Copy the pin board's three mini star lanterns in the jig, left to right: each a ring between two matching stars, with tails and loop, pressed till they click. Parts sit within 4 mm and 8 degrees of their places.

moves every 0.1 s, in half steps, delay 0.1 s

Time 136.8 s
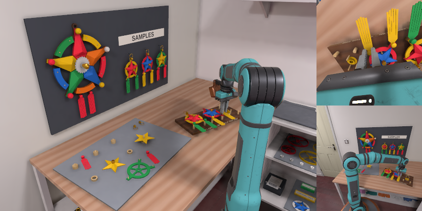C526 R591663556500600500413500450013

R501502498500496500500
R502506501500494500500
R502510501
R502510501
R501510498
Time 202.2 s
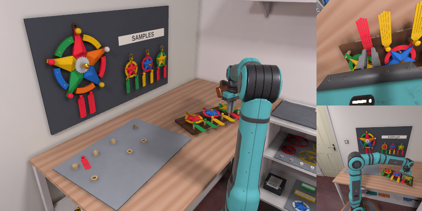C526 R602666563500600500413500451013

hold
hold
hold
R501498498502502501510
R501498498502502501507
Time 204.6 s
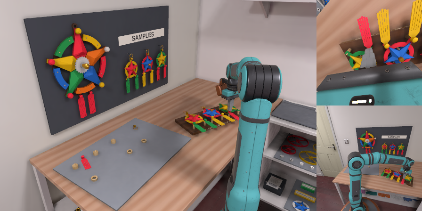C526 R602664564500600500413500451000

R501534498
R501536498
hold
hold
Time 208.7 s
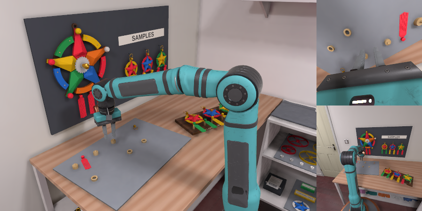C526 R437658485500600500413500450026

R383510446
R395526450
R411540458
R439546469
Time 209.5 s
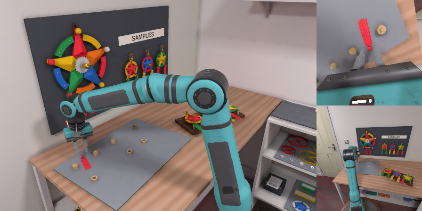C526 R412671474500600500413500450026

hold
hold
R503498499
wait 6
R502506501500498500500
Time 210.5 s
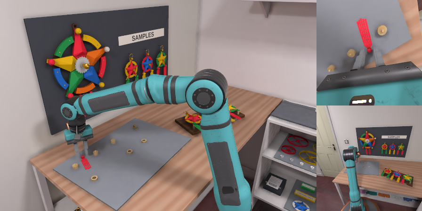C526 R412672474500600500413500450026

R502514501500496500500
R502522501
R503522499
R503516499
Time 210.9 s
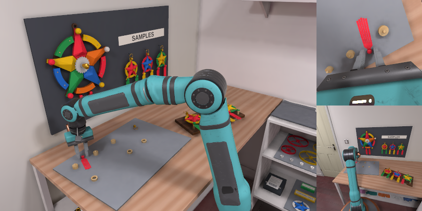C526 R412676474500600500414500448026

hold
R502500501
R502498501500500500483
hold
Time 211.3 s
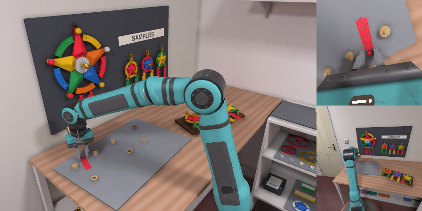C526 R412677474500600500414500448013

hold
R501498498
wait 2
R503478499
R506454501
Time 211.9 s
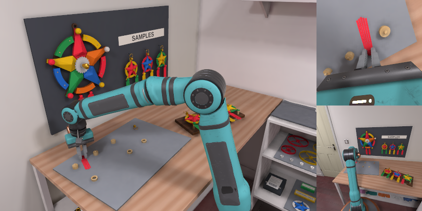C526 R412676474500600500414500448012

R521424508
R541412518
R571420533
R596440546
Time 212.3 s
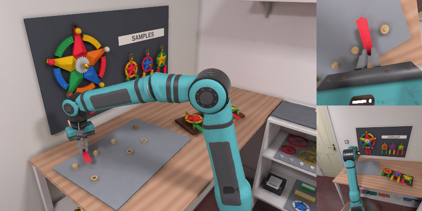C526 R417664476500600500414500448012

R614466555
R620482556
R622494557
R622498557
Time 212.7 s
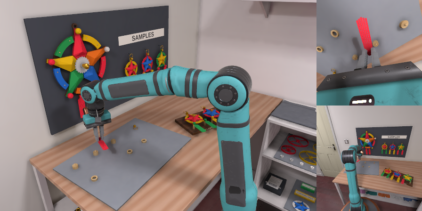C526 R440658487499600499414499448012

R623498555
R623498555
R622498557
R622500557
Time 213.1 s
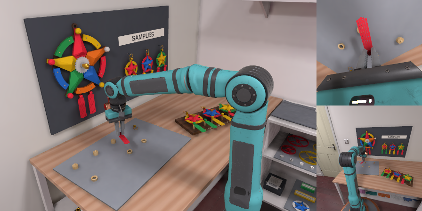C526 R462658497499600499414499448012

R622498557
R622498557
R622498557
R622500557
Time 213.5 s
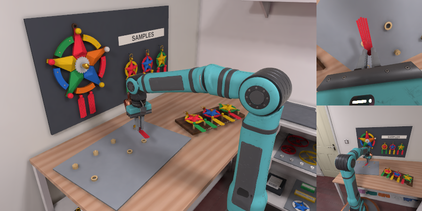C526 R484658508499600499414499448012

R622498557
R622498557
R623498555
R622498557
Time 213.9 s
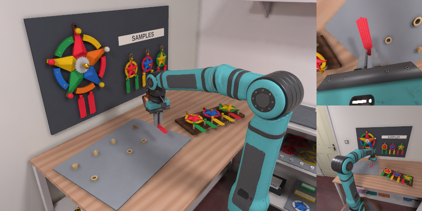C526 R506658518499600499414499448012

R622498557501502498500
R622498557
R622498557
R622498556
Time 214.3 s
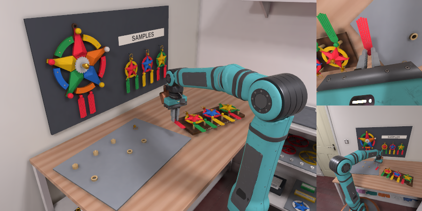C526 R525658528499600499414499449012

R623498556
R623498556
R622498558
R622500558
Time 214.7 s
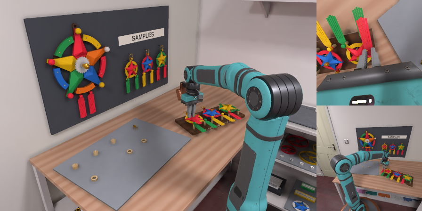C526 R547658538499600499414499449012

R623500559
R624498557
R623498559
R623498556
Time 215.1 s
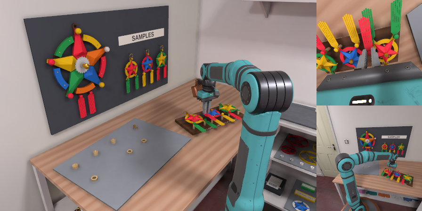C526 R569658549499600499414499449012

R622498558
R623498556
R623500559
R622500558
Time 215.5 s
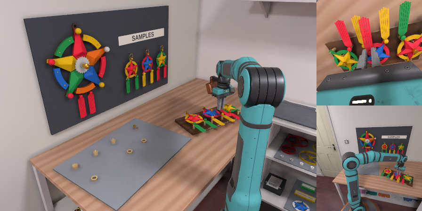C526 R594658560499600499414499449012

R616504555
R606506549
R584508538
R562512529
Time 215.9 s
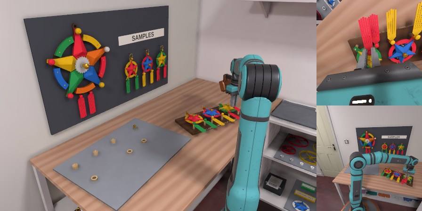C526 R613659569499600499414499449012

R538518518
R522522510
R510516503
hold
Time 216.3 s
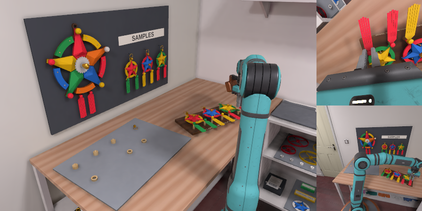C526 R618662572500600499414500449012

hold
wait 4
R500498496
hold
hold
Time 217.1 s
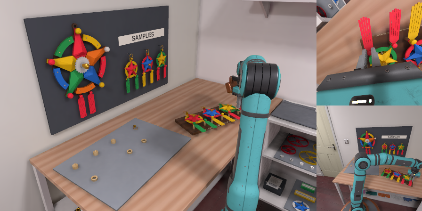C526 R618663572500600500414500449013

hold
R501502498502494501500
R501506498503490499500
R501508498
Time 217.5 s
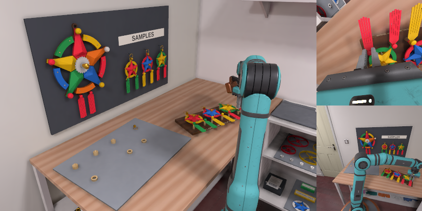C526 R618664572500600500415500447013

R502510497500496500500
R502510497
R501508498
R499504497
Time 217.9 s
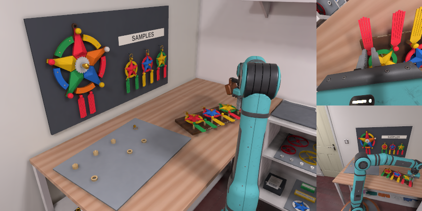C526 R619666572500600500416500445013

R499502497
hold
hold
R501500498500500500510
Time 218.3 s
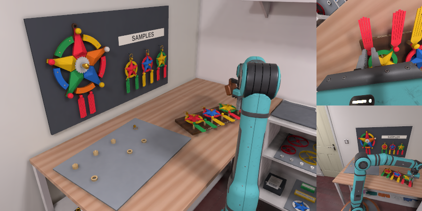C526 R618666572500600500416500445013

R501500498500500500507
hold
R501496498
R501488498
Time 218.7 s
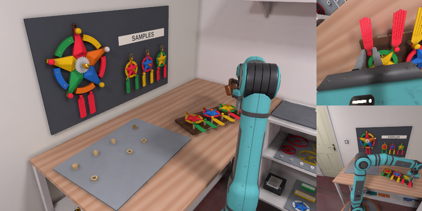C526 R618667572500600500416500445020

R501474498
R501470498
R499480502
R498496503
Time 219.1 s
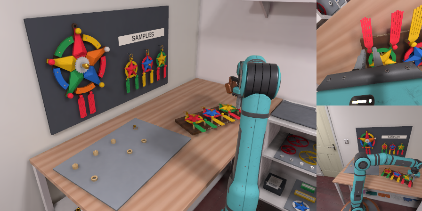C526 R618663572500600500416500445020

hold
hold
hold
R499496497502500501480
hold
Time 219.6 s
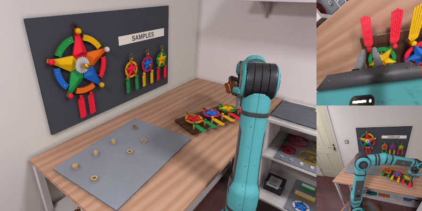C526 R618663573500600500416500445020

hold
hold
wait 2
R502510497
R502522497
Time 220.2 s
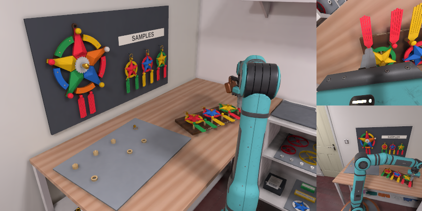C526 R618663573500600501416500445000

R501532498
R501536498
R501536498
hold
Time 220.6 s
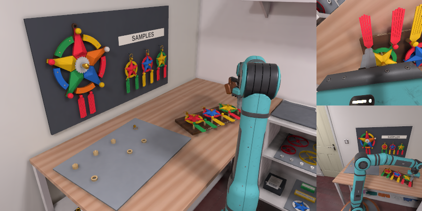C526 R618665573500600502416501445000

hold
R501518498
R495496497498500499526
R472474491498498499500
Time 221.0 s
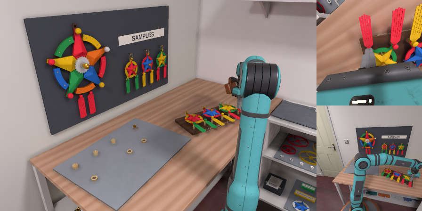C526 R618664573500600501416500445014

R441456485500494500500
R410454477500484500500
R396470475500474500500
R397488478500466500500
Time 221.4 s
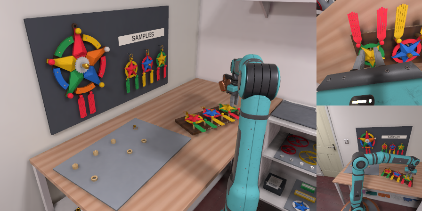C526 R604658570501600500421501438026

R408494481502460501500
R420496482501456501500
R427498483499454501500
R432498485498456501500
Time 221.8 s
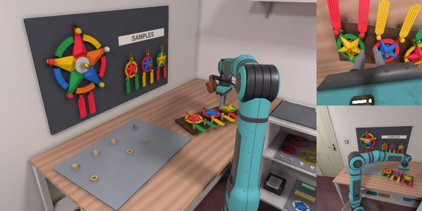C526 R586658567501600500444501417026

R432498485498456501500
R431496484501456502500
R431496482501456502500
R431496483501456502500
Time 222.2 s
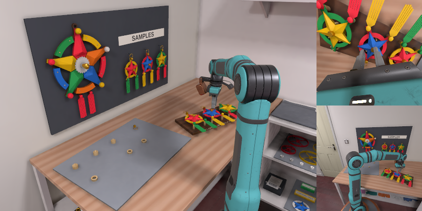C526 R575658565500600501466501406026

R431498485500456500500
R432498486500456500500
R432498486500456500500
R431496483500456502500
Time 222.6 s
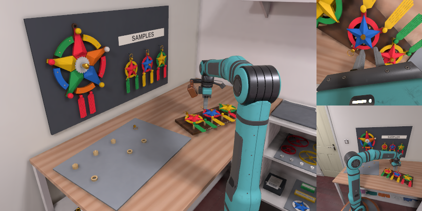C526 R561658562501600501497501400026

R431496485500456502500
R432498484500456500500
R431498485500454500500
R432498484500454500500
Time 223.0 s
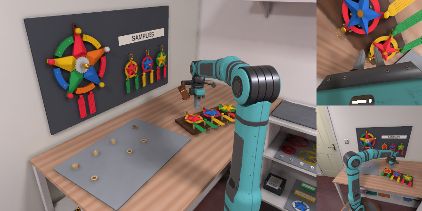C526 R550658560501600501522500402026

R432496485500456502500
R432496483499456502500
R431498484499456502500
R431498483500456500500
